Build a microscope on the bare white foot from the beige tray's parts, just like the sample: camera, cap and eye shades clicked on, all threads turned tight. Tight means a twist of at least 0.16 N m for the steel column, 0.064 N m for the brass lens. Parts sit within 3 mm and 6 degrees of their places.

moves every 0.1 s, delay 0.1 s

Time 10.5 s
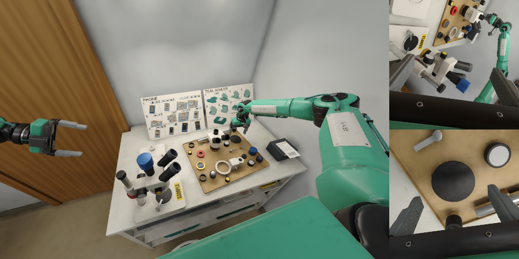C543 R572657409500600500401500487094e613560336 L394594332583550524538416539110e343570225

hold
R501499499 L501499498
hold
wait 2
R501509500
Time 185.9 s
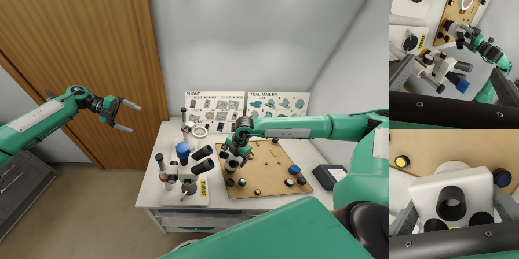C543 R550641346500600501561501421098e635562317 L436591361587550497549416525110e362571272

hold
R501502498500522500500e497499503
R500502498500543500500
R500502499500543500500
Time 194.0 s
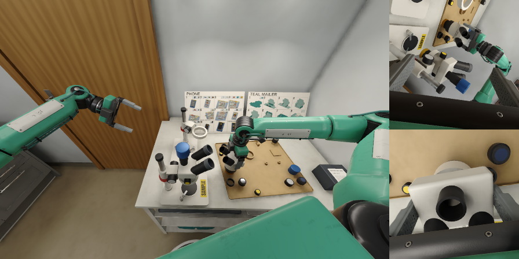C543 R550642346500600500514500401098e635564317 L436592361587550497549416525110e362571272

R500489499
R499486499501498500500
R498488498500490500500
R499492498500479500500
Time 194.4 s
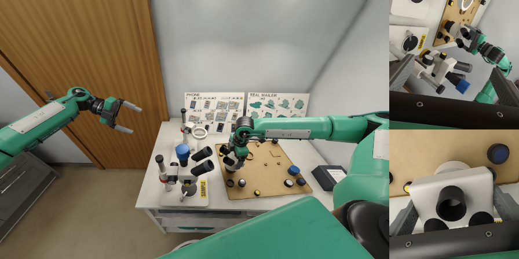C543 R550640346500600501517501401098e635563316 L436593361587550497549417525110e362572272

R500495499500466500500
R500496499500457500500e498497502
R500496498500453500500e498496502
R500495498500452500500e498496502
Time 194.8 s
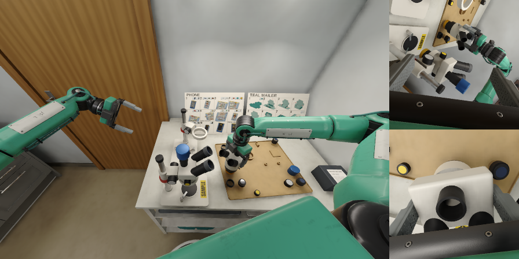C543 R550640346500600500558500418098e635563316 L436593361587550497549417525110e362572272

R500496498500451500500e498497502
R499496499500452500500
R499496499500451500500
R500495498500454500500
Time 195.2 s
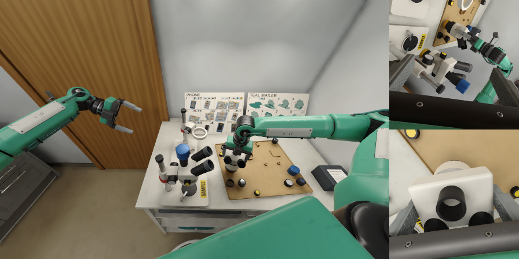C543 R550640346500600500597500477098e636562316 L436593361587550497549417525110e362572272

R500495498500462500500
R500495498500472500500
R499496499500485500500
hold
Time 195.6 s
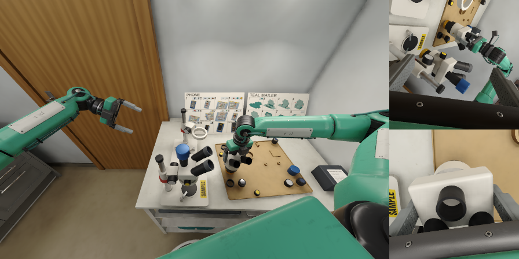C543 R550640346499600500594501533098e636562316 L436593361587550497549417525110e362572272

hold
hold
R499483498e500493501
R498470500500499500500e499490501
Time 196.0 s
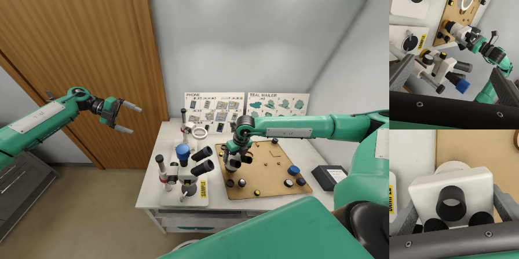C543 R550640346499600500593501537098e636562316 L436593361587550497549417525110e362572272

R493461506501495500500e494489505
R486459511501492500500e489487512
R479457517501489500500
R476458522501487501500
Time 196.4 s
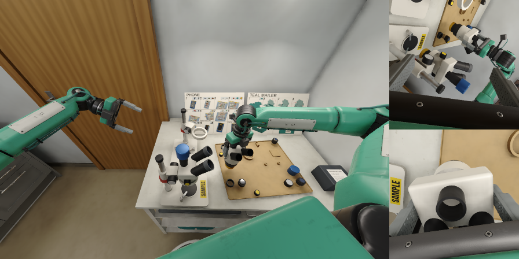C543 R547627349499600500590501543098e634558318 L436593361587550497549417525110e362572272

R473460524501486501500
R472462524501486501500
R472464525501486500500
R471465526501486500500
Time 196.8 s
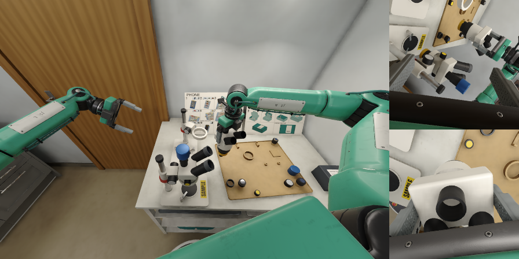C543 R537612359498600500580501561098e625552326 L436593361587550497549417525110e362572272

R469466527501486501500e468485522
R469468527501487501500e466485521
R469472528502487501500e465489520
R468476530502486500500e462492520
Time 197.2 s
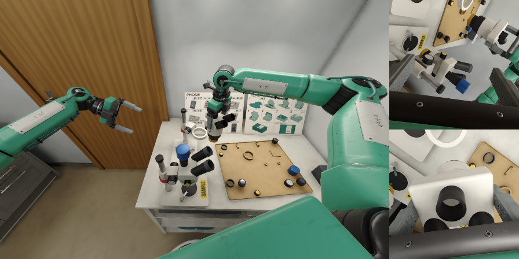C543 R524599370498600500565501576098e612546335 L436593360587550497549416525110e362572272

R468487529501486500500e460494519
R470498527501488501500e462498517
R480511517501493501500
R491518507501497500500
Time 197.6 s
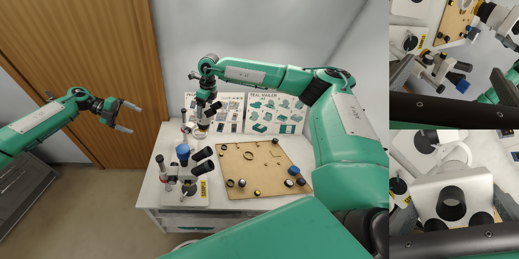C543 R510594383497600501549501587098e597544343 L436593360587550497549416525110e362572271

R500512500
R502502498
hold
hold
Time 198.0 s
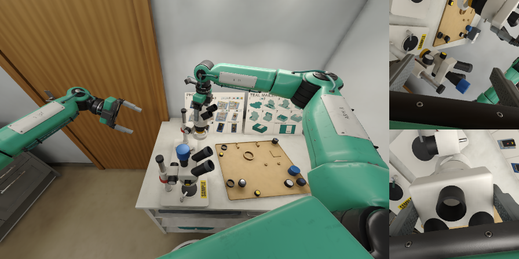C543 R508601385497600502546500589098e594547344 L436593360587550497549416525110e362572271

hold
hold
hold
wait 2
R501504497500502501500
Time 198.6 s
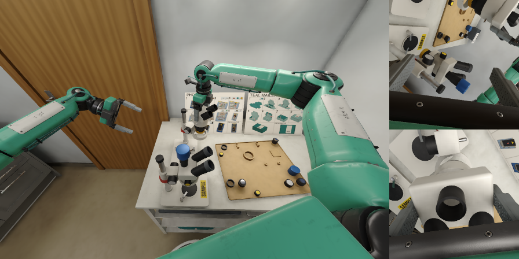C543 R508601386497600502547500588098e594547344 L436593360587550497549416525110e362572271

R501513496500503501500
R501519497
R499517498500501500500
R499510498
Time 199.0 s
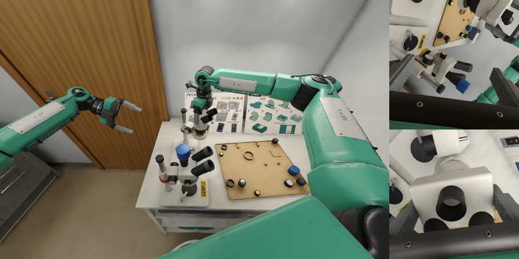C543 R508607385496600502549501587098e595550344 L436593360587550497549416525110e362572271

R499503498
R500500498
R500501498
R500500498
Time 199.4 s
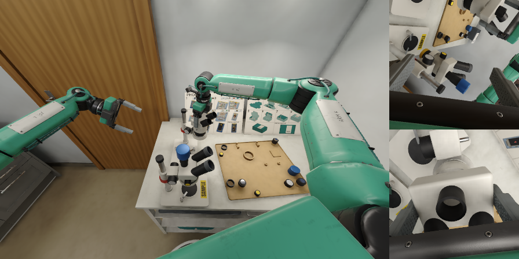C543 R508612385496600502549501587098e595552344 L436593360587550497549416525110e362572271

hold
hold
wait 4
R501495498
hold
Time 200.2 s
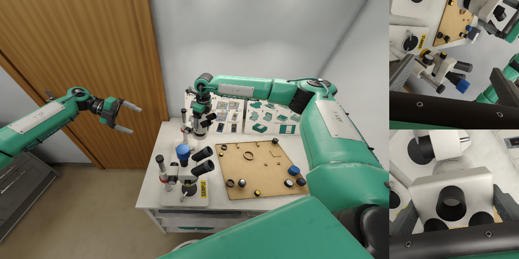C543 R508613385496600502549501587098e595552344 L436593360587550497549416525110e362572271

hold
R500495498
R500496498
R500504498
R500513498
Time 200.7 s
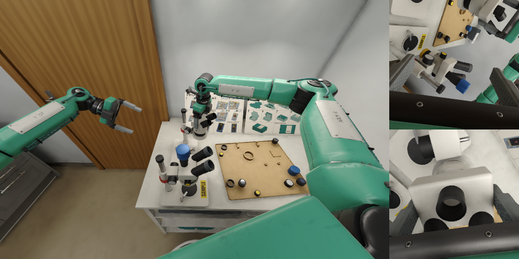C543 R508613385496600502549501587098e595552344 L436593360587550497549416525110e362572271

R500514499
R500508499
R500502498
R500498498500500500500
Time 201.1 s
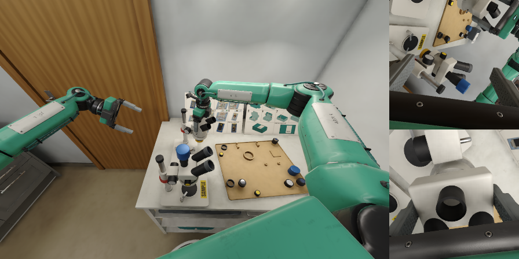C543 R508619385496600501550501587098e594555344 L436593360587550497549416525110e362572271

hold
hold
R500499498
R500500498
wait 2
R500496499
hold
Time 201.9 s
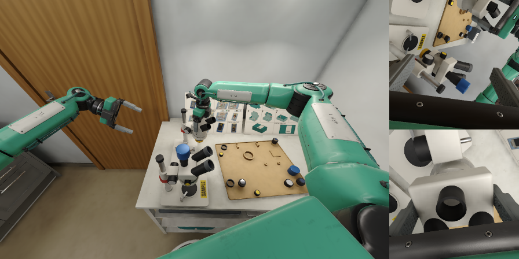C543 R508619385496600502550501587098e594556345 L436593361587550497549416525110e362572272

hold
hold
R500495498
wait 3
R500499498500500500512
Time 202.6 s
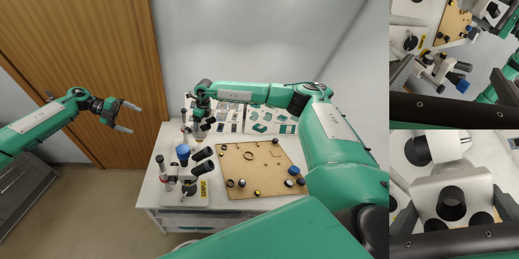C543 R508619385496600501549501587098e594555345 L436593360587550497549416525110e362572271

hold
hold
hold
R501498500
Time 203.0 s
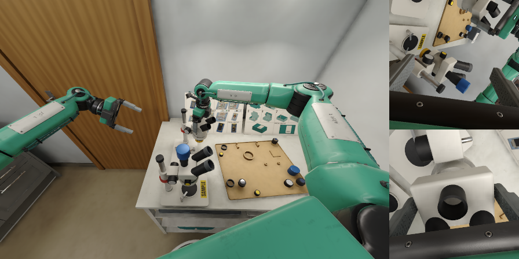C543 R508619385496600502549501587110e594556345 L436593361587550497549416525110e362572272

R501489499
R501479498
R502472498
R502473498
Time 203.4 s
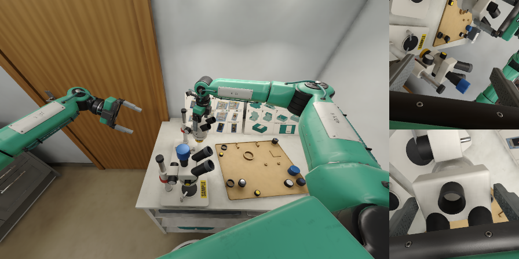C543 R508615385496600501549501587110e595554345 L436593360587550497549416525110e362572272

R501483499
hold
hold
hold
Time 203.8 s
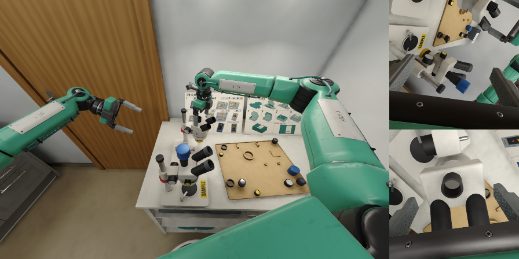C543 R508608385496600501549501587110e595551345 L436593361587550497549416525110e362572272

hold
hold
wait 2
R506490494499501500460
R514481488497504500460
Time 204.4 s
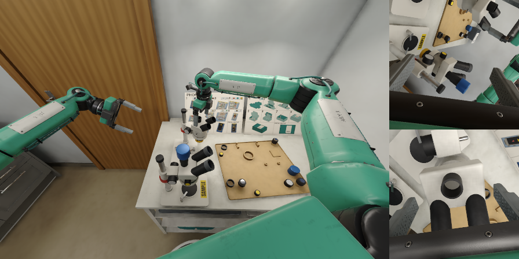C543 R509608385496600501550501587110e595551344 L436593361587550497549416525110e362572272

R526483477493508499460
R536493467490510498460
R541497463489511497477e531500484
R542498462489512497500e533500481
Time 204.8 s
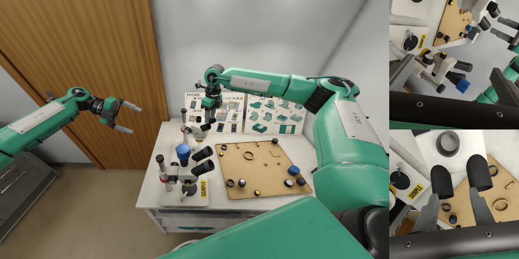C543 R521602375498600491559509580041e604550340 L436593360587550497549416525110e362572272

R541498462489512496500e532502480
R542499461488512495500e531504479
R541499462488512495500e531504477
R541500462489512495500
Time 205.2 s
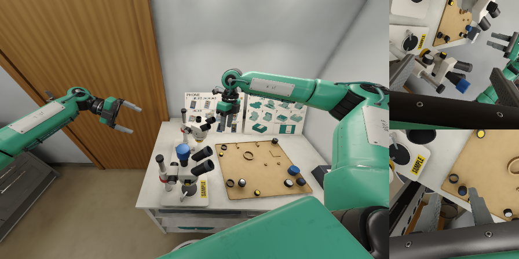C543 R538602359500597475573517566041e619550331 L436593361587550497549416525110e362572272

R541503462488512494500
R539508463488512493500
R536517466488512492500
R533524468488512492500
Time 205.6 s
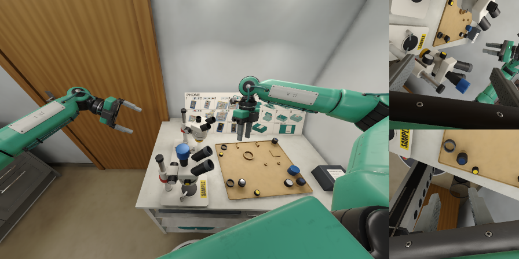C543 R555605345503591459585519549041e632553320 L436593361587550497549416525110e362572272

R529531472488512492500
R526537475489511491500
R522541478489510491500e505510495
R519544480489510491500e500509500
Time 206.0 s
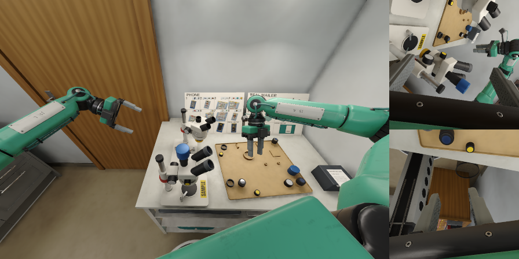C543 R567619334506582444594514530041e639559312 L436593361587550497549416525110e362572272

R517544482490509491500e498509503
R517544483491509491500
R516543483491509492500
R514541483492507493500
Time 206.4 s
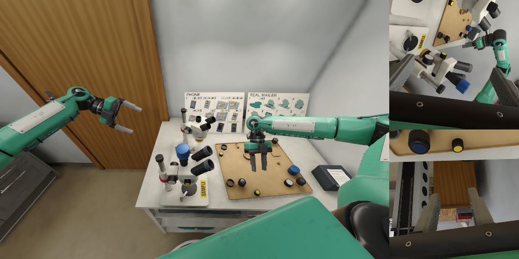C543 R575638326507572431599505515041e640562311 L436592361587550497549416525110e362572272

R509537483496505495500
R504530486499502498500
R501516491
R500505496500500500500
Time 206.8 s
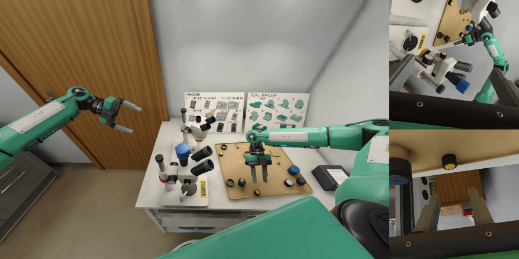C543 R579653321506567426600500509041e638567313 L436592361587550497549417525110e362572272

hold
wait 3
R499499499
R498499500
hold
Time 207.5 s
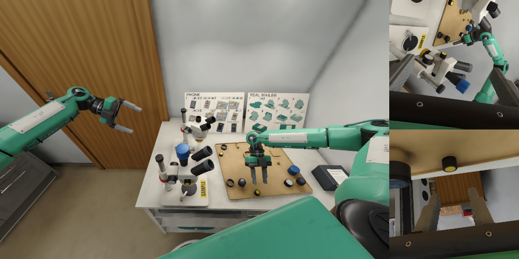C543 R578654320506567426600500509041e638568313 L436592361587550497549416525110e362572272

hold
hold
R500509493
R500520489
R501526487
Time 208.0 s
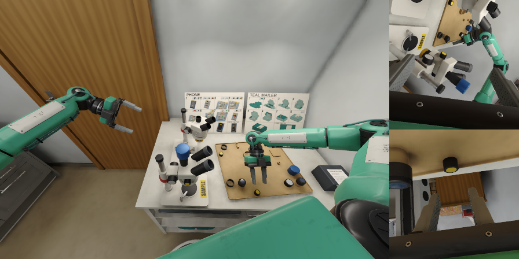C543 R578655320506567426600500509041e638568313 L436592361587550497549416525110e362572272

R501526487
R500522489
R500516491e494505506
R500508495
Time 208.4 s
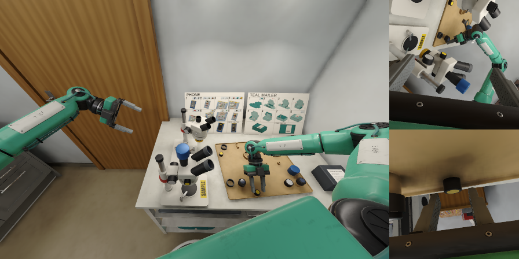C543 R579666315506567426600500509041e636572314 L436592361587550497549416525110e362572272

hold
R500499499
R500499499500500500472
hold
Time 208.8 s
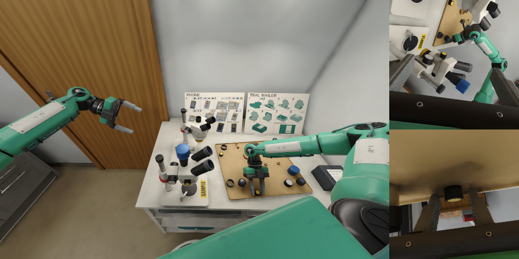C543 R579669314506567426600500509041e636573315 L436593361587550497549416525110e362572272

hold
hold
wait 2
R499485499501500499500
R498469500502500499500
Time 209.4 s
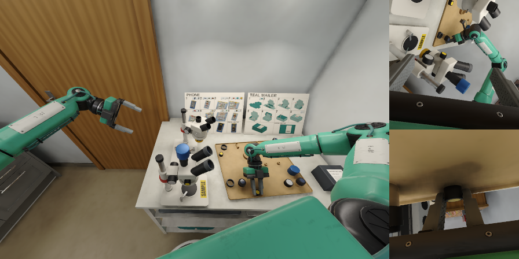C543 R579669314506567426600500509025e635573315 L436593361587550497549416525110e362572272

R493458503506501497500
R488454506509501494500
R484452509512501492500
R481451511514501491500
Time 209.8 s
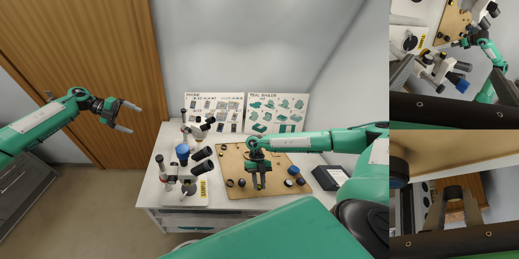C543 R576653316509572432600495508025e640567311 L436593361587550497549416525110e362572272

R481450511515502491500e498483505
R481450511515502491500
R481449511515502491500
R480451512515501491500
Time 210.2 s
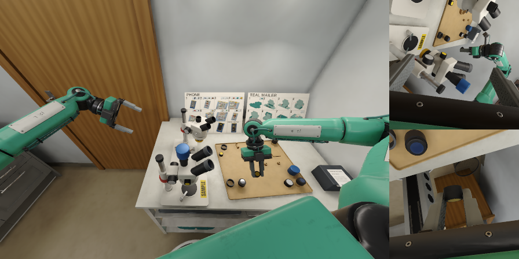C543 R569632321518584449598481503025e640560311 L436593361587550497549416525110e362572272

R476455514516501491500
R472460516516502492500
R467466518517502492500
R462473520517502493500e458478537
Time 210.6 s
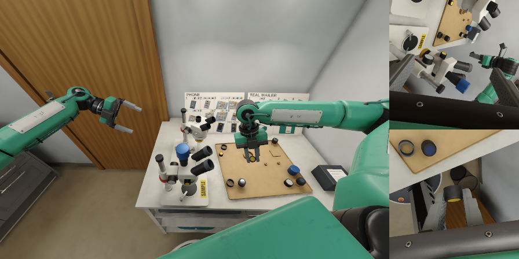C543 R557611328529592472594468493025e629551323 L436592361587550497549416525110e362572272

R457481522517502494500e453476537
R454488523518503494500e447469535
R453495524518503495500e443470531
R451499525518502496500e436469527
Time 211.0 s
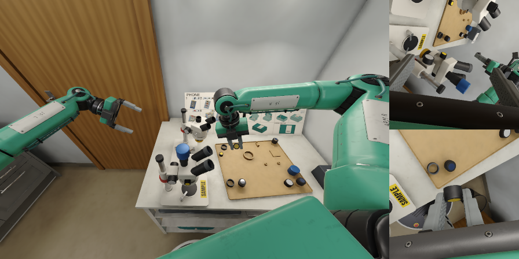C543 R542605336537593492591463482025e614543334 L436593361587550497549416525110e362572272

R451504525518502496500e436476523
R452508525519502496500
R454516524519501497500
R458522523519501498500
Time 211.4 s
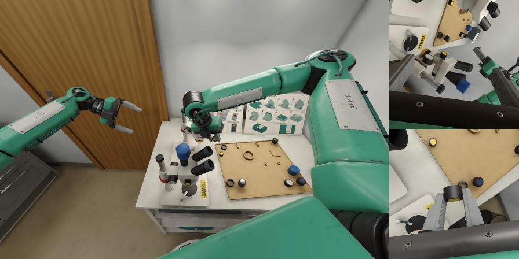C543 R518607348544588518587464467025e580533346 L436593361587550497549416525110e362572272

R461529521519501498500
R464533520518501499500
R468535520517501499500
R474534521516501499500e454520503
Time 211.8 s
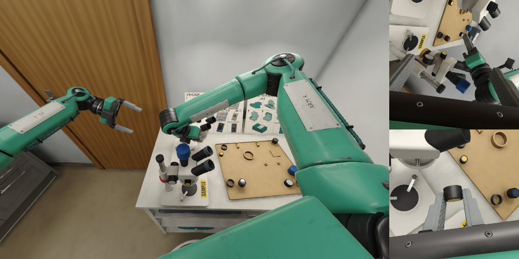C543 R503618357546580538586470458025e562537349 L436593361587550497549416525110e362572272

R488524523511500500500e477515502
R503511524506499500500e497507501
R509503516e506504501
R506501506e505503501
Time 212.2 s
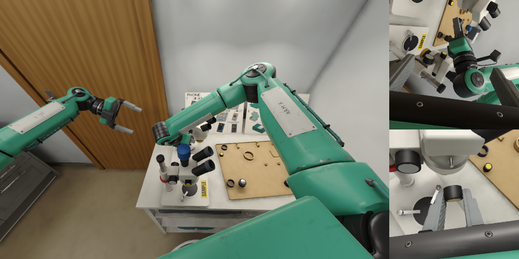C543 R497628366547572550585477453025e552543349 L436593361587550497549416525110e363572272

Re502503501
hold
R501500499
R506501504
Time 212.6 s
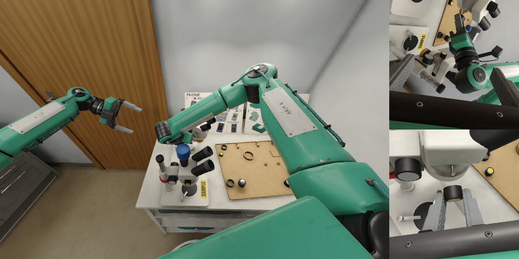C543 R498628368547572551585478453025e552544350 L436593361587550497549416525110e362572272

R510501508
R509500507
R505499505
R503499503501500500500
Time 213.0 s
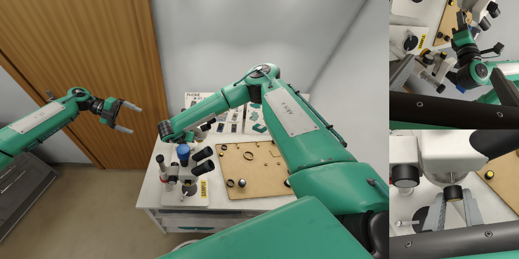C543 R500629371547572551585477453025e555544350 L436593361587550497549416525110e362572272

R503499503
R503499503
R503499503
hold
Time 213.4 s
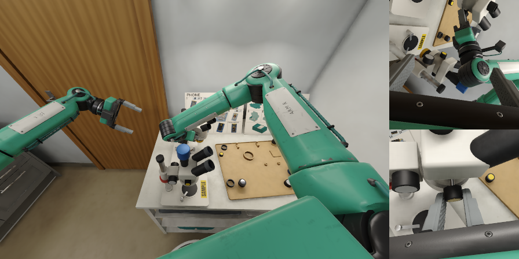C543 R501629373547572551585478453025e556544350 L436593361587550497549416525110e362572272

hold
hold
R500500498
R498500496
R498500496
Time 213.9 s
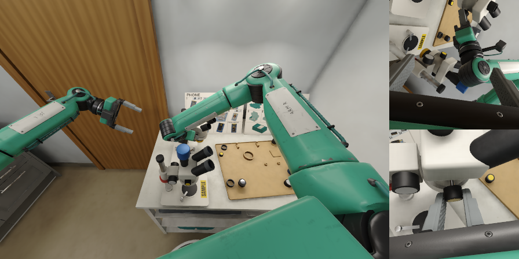C543 R501629373547572551585478453025e556544350 L436593361587550497549416525110e362572272

R500500497499500501500
hold
R502499501
R502499502
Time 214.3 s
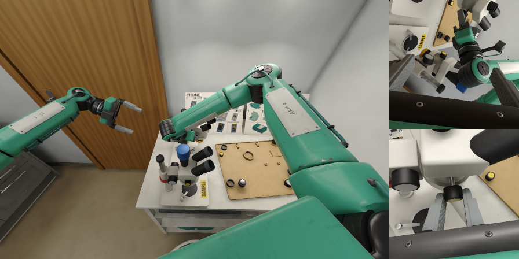C543 R501629372547573551585478453025e556544350 L436593361587550497549416525110e362572272

R503499503
R503499503
R503499504
hold
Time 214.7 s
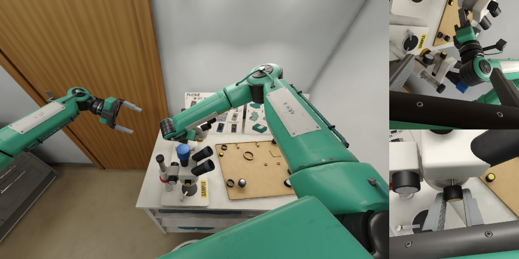C543 R501629373547573550585478453025e557544350 L436593361587550497549416525110e362572272

hold
hold
R501499498
R500499495
R500499495500499500500
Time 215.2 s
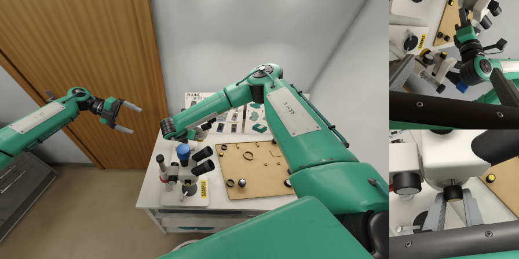C543 R501629373547573551585478453025e557544350 L436593361587550497549416525110e362572272

R502498497
R503498500500499500500
R503499501
R502499502
